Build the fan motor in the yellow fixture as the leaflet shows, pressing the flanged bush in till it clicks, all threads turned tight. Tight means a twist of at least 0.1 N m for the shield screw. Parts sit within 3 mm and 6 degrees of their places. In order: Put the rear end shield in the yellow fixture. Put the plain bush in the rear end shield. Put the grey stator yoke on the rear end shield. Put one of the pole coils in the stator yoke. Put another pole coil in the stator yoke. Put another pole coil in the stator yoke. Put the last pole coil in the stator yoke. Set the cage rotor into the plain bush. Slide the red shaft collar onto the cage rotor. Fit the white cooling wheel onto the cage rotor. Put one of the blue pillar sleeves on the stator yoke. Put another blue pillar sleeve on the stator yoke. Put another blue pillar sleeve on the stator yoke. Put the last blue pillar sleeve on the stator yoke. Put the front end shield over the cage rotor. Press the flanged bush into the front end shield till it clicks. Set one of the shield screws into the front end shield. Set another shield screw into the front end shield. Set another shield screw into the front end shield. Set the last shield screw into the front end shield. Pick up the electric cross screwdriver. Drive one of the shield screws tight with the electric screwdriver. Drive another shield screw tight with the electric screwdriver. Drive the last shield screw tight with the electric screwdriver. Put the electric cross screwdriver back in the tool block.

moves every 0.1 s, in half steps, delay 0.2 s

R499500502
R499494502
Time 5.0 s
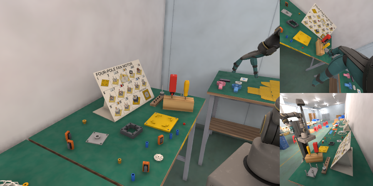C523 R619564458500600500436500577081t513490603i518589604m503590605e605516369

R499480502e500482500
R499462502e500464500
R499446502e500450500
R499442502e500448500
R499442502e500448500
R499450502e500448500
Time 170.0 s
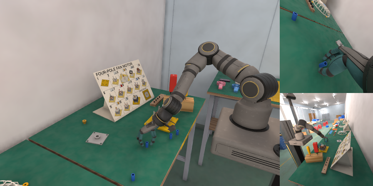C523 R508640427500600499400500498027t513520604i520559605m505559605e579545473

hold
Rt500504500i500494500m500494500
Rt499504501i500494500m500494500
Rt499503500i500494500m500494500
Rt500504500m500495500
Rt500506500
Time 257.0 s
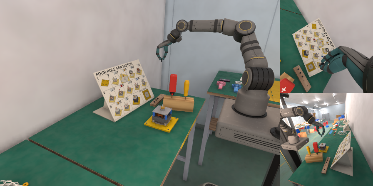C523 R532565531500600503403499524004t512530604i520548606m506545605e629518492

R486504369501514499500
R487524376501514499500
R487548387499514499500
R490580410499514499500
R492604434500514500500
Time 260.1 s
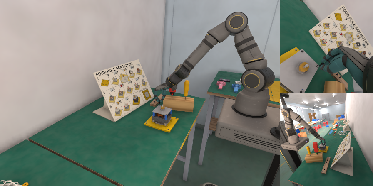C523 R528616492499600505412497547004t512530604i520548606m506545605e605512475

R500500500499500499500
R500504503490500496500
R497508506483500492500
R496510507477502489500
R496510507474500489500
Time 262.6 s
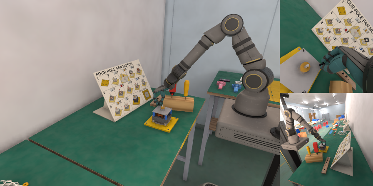C523 R527620492502600495412504547004t512530604i521548605m506545605e601513472

Rt501503500
hold
hold
hold
Rt501502499m499500500
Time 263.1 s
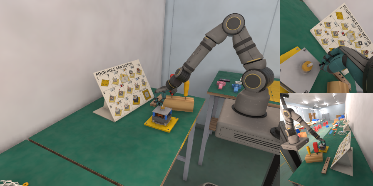C523 R527620492497600504412496547004t512530605i521548605m506545605e603513474

Rt500501500i500499500m499500500
Rt500499500i500501500m500501500
Rt500499500i500501500
Rt500498500i500502500m501502500
hold
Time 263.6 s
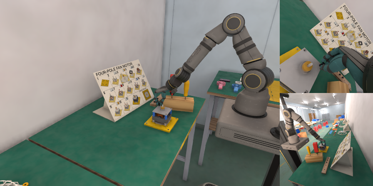C523 R527620492497600504412496547005t512529605i521549605m505545605e603513475

hold
Rt501500500i500499500m500503500
Rt500501500i499499500
hold
hold
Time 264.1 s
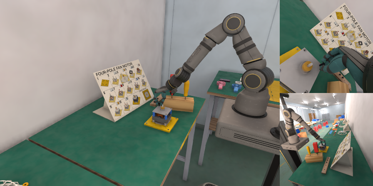C523 R527620492497600504412496547009t513528605i521550606m506548605e603513475

hold
hold
R500498500
R500496500t500503500i500498500m500498501
Rt501505499m500499500
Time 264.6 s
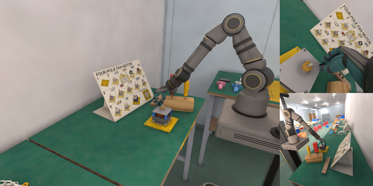C523 R527620492497600504412496547008t512528605i520549605m506549605e603513474

Rt500503500
Rt500505499i500498499m500498499
Rt500504499
Ri500497499
Ri499498500
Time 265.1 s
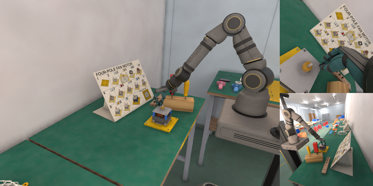C523 R527619492497600504412496547005t512531605i520548605m506548605e603513474

Rt501503499m500499500
Rt501502499
hold
R500498503i500498499
R500492503
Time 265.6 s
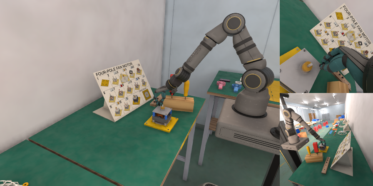C523 R527619492497600504412496547005t513531605i520548606m506548605e603513474

R500486500
R500482500t500504499i499497499m500498499
R500482500t500505499
hold
R500492500
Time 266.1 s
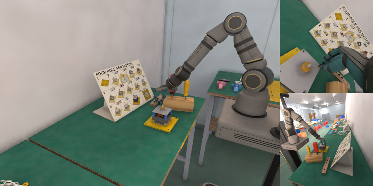C523 R527617492497600504412496547005t513531605i520548606m506548605e604512472

hold
Rt501504499
Rt501503499i500498499m499499500
R500502503
R501504504494500494500e489500486
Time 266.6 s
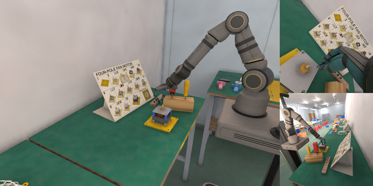C523 R527616491497600504412496547005t512531605i520548606m506548605e604511471

R500506506490500490500e484500482
R497504506486500489500t501504499i499497499
R494506506484500487500
R494508506477500483500
R496510507473500479500
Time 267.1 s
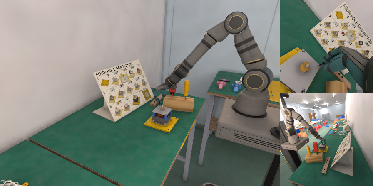C523 R527617492503600498412503547004t512531605i520548605m505548605e602512470

R496510507469498478500
R496508504474498483500
R499506501484498490500
R500506500
hold
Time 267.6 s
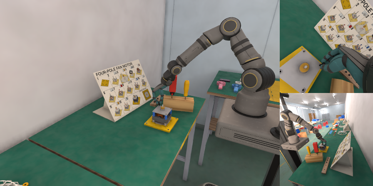C523 R527619493516597480414524545004t512531605i520548605m505548605e605520487

R499504501
R500502503
R500502503
R500500503
hold
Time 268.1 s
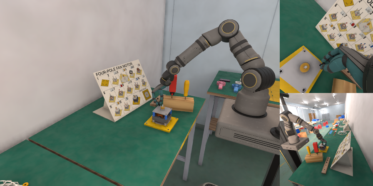C523 R527620493517596478414525544004t512531605i520548605m505548605e605521488

R497500503
R499500501504500501500
R501500499513500507500
R506500494520500511500
R506500491524500515500
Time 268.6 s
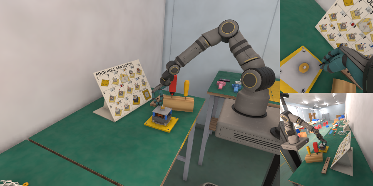C523 R527620493517596480414524545004t512531605i520548605m505548605e604520486

R504500493523500514500
R504498493520500511500
R504498496517500511500e475482420
R503496494514500508500e481488434
hold
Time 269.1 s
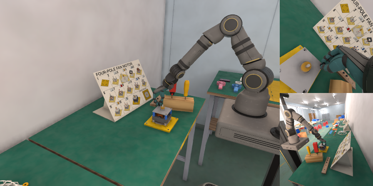C523 R527621492507600496412509547004t512531605i520548605m505548605e599513469

hold
hold
hold
Rt500503499m500498499
Rt500501500i500499500m500499500
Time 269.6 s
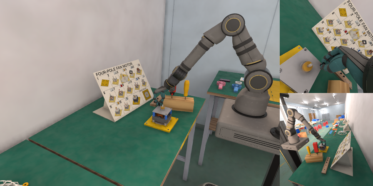C523 R527620492504600501412504547004t512531605i520548605m505548605e597512464

Rt500499500i500501500m500501500
Rt500499500m500502500
Rt500499500i500502500m500502500
Ri500501500
hold
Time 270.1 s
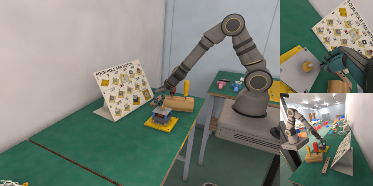C523 R527620492504600501412504547007t512530605i520549605m505549605e597512464

Ri500499500
hold
hold
Rt501497500i500502500m500502500
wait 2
Rt500499500
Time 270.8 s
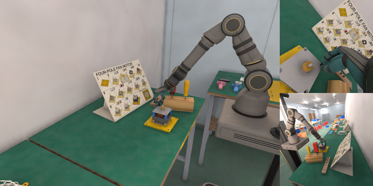C523 R527620492505600501412504547009t512528605i520550605m505550605e597512464

Ri500501500
hold
Rt500497500i500504500m500504500
R501494501t500496500
R500492500e500496489
Re500496489
hold
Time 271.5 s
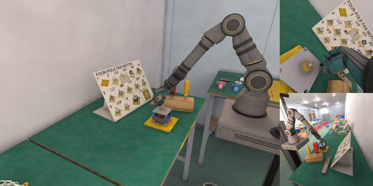C523 R527620492504600501412504547019t513524605i520555605m505555605e597512464

hold
hold
R500480503e519492510
R499460507500496500500
R492444531500490500500
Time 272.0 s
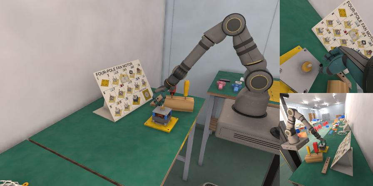C523 R527619491504600501412504547020t513523605i520555605m505555606e598512463

R485442558500482500500
R474456589499474501500
R466470612497468503500
R468484628497462503500
R476490636499460504500
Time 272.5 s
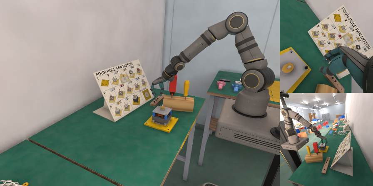C523 R523609504504600501406504535020t513523605i520555605m505555606e608515481

R495496637499458504500
R513498636500456506500
R533502633499456504500
R548506628500458503500
R554526617500460503500
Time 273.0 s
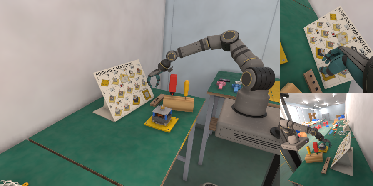C523 R522607533502600501400502504020t513523605i520555605m505555606e618539507

R551550603500462503500
R539572574500466503500
R526582548499474501500
R514576525500480500500
R507564513501488499500
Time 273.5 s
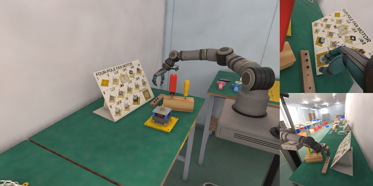C523 R532618554500600499403499478020t513523605i520555605m505555606e616560513

R501540504503492500500
hold
hold
R500500500
hold
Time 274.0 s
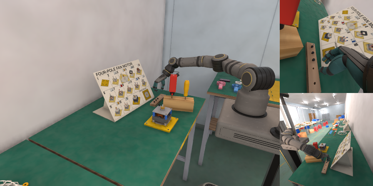C523 R533627555500600500404500472020t513523605i520555605m505555606e613566512

hold
R494508489
R491518475
R487534465499500499500e513512504
R488544463
R491546472
R496540484
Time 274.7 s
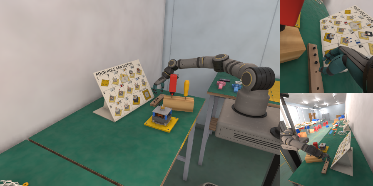C523 R531632550500600500404500472020t513523605i520555605m505555606e615567513

R500526494
R500514500
hold
hold
hold
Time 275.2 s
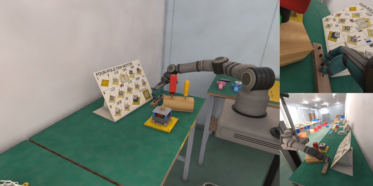C523 R531638548500600500404500472020t513523605i520555605m505555606e615570513

Rt500506500i500495500m500495500
Rt500507500
Ri500494500m500494500
Rt500502499i500498499m500499499
Rt500504499i500497499m500498499
Rt500501500i500499500
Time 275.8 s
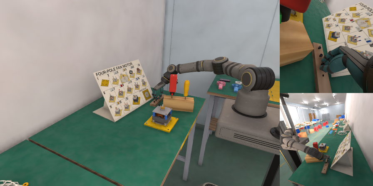C523 R531638548500600500404500472008t513529605i520550605m505550605e615570513

Rt500503499i500498500m500498500
hold
Ri499498499
hold
hold
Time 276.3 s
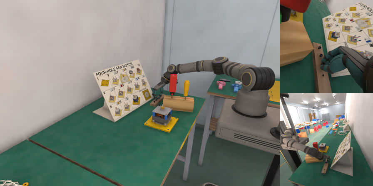C523 R531638548500600500404500472005t512531604i520549605m505548605e615570513

Rt501502500
hold
R499498499
hold
hold
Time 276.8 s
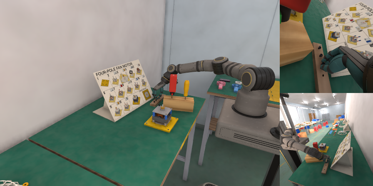C523 R531638548500600500404500472006t513531604i520549605m505548605e615570513

hold
R500476500
R500452500500502500500
R501418499500508500500
R500396497500512500500
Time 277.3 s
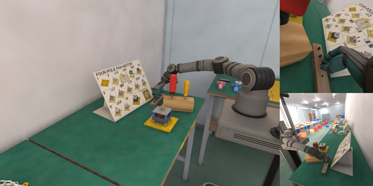C523 R531634548500600500404500472005t513531604i520549605m505548605e615568513

R501378493500516500500
R501370490501518501500e532418493
R504368484501522501500e535414487
R505368477500524500500e532412478
R507370465501526499500e534406468
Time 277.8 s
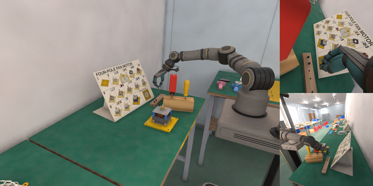C523 R531609547500600501401500483005t513531604i520549605m505548605e622551512

R509378448501526499500
R513402421503526500500
R518434398500528500500
R522466379500528500500
R525486371500528500500
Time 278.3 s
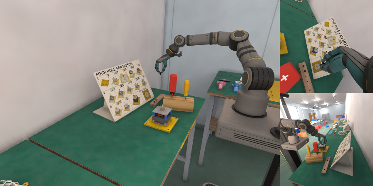C523 R533585534500600503400500504005t513531604i520549605m505548605e630529502

R524498367501528499500
R525502365501528499500
R524506367499526499500e501426373
R525514371499526499500e498444373
R521542384500526497500
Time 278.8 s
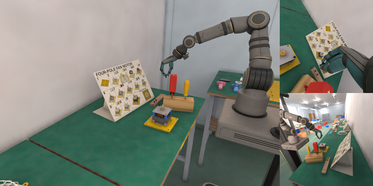C523 R539583505500600504403499525005t513531604i520549605m505548605e634508477

R519574401500524497500
R515604428500522497500
R509616450499520499500
R507610473500516500500
R501596487500512500500
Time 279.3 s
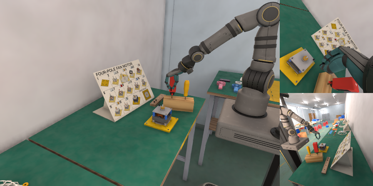C523 R542599485502600504409500542005t513531604i520549605m505548605e623502453

R503576497500508500500
R501558501
R501534501t499502500
hold
hold
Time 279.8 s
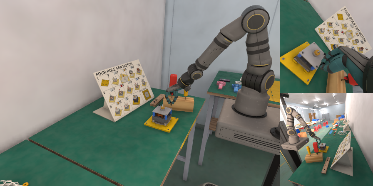C523 R543615483503600504412500547005t513531604i520549605m505548605e605507443

hold
Rt501503499i500497500m500499500
hold
hold
hold
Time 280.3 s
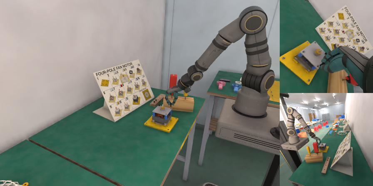C523 R543616483503600504412500547005t512531604i520549606m505548605e605507443

hold
R499502504493502499500
R497504506486502497500e502496538
R496504510480502497500
R496504510479500499500
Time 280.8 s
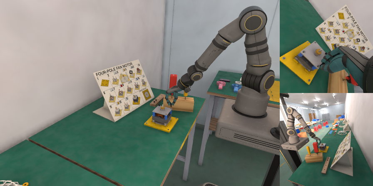C523 R543616483503600501412503548005t512531604i520548606m505548605e605506446

R497506509477500497500
R499510507473500496500
R502512507470502493500e466516500
R502512507474502495500e465516493
R503510506t502503499m500498499e472514489
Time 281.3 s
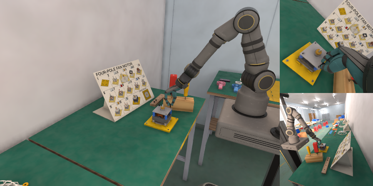C523 R542618484505598483413513547005t512531604i520548606m505548605e602508451

Re483508492
R500504503
R499504501
Ri499497499m501500500e491506489
R500502503
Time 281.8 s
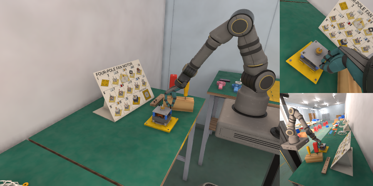C523 R542619484507597476413517546004t513531604i520548606m505547605e598510449

R500500503
Re491506489
R499500504
R499500501504500501500e494504483
R501500499513500507500e504500479
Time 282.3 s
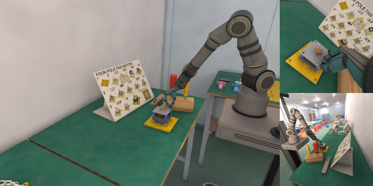C523 R542620485506597476413517546005t513531604i520548606m506547605e596511447

R503500494520500511500e508498469
R506500491524500512500e505502455
R506500491526500511500e499510441
R506502491526500511500
R504500496521500510500
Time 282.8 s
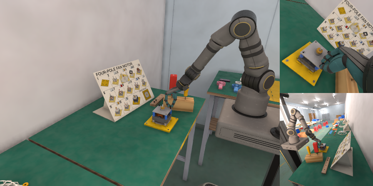C523 R543620484500599490412505548005t513531604i520548606m506548605e597511439

hold
R501498501506500503500
hold
hold
R499500501
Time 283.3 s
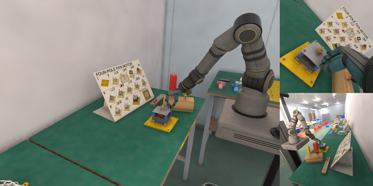C523 R543620483496600499412496548005t513531604i520548606m506548605e596514431

hold
hold
Rt500502500i500499500
Rt499500500i500500501
Rt500499500i500501500m500501500
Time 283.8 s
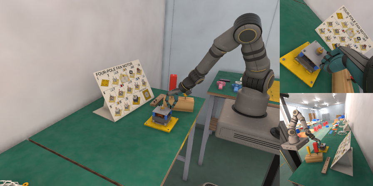C523 R543620483496600500412496548005t513531604i520548606m506548605e596514431

hold
Rm500501500
Rm500501500
hold
hold
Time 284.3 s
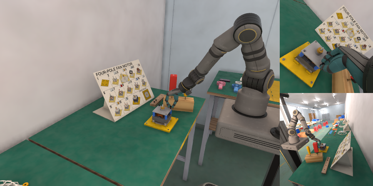C523 R543620483496600499412496548007t513529605i520550606m506549605e596514431

R501498501
R501496501t500502500i500497499m500498500
Rt500504499m499499500
R499496501
Rt500504499m500499500
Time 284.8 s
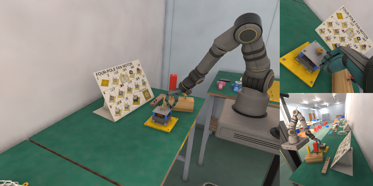C523 R543619483496600499412496548006t513530605i520548605m506548605e596513431

hold
Rm500498499
Ri499498499
hold
hold
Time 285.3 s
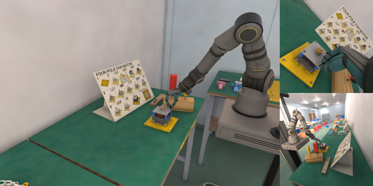C523 R543619483496600499412496548005t513531604i520548605m505548605e596513432

R501494501
R501488501
R501482501
R500482503
R500488503
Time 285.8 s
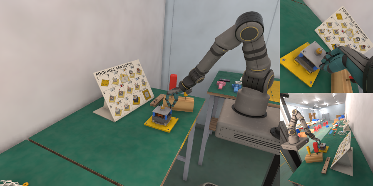C523 R543617483496600499412496548005t513531604i520548605m505548605e598512433

hold
hold
hold
R499506501490500490500
R494510503483500480500
